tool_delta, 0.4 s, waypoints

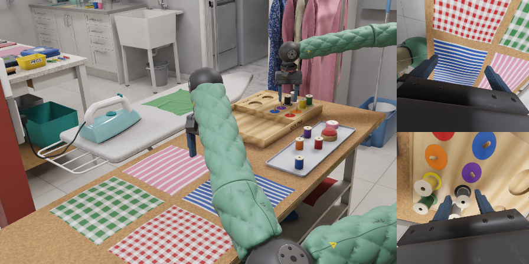R 359 638 1673, 0 100 0, -99 0 14, 54. L 2 524 954, 0 100 0, -75 0 66, 110. Base. Camera 706, -2 42 91, 100 5 0

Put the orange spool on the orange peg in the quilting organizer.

R501500469 L500500500
